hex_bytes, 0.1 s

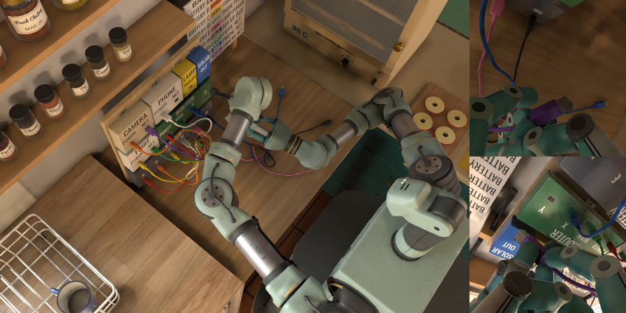R 55 1164 713, -88 -17 43, -46 18 -87, 14, tips 0 28 101, 9 1 144, -8 1 144. L 42 1152 736, -11 91 39, -24 -40 88, 29, tips 0 -29 102, 17 -9 146, -17 -9 147. Base. Camera 1333, 2 89 45, 100 -2 0

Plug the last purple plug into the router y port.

800800800800800800ECA800800800800800800800800800800800800800800800CED800800800800800800800800800800800800
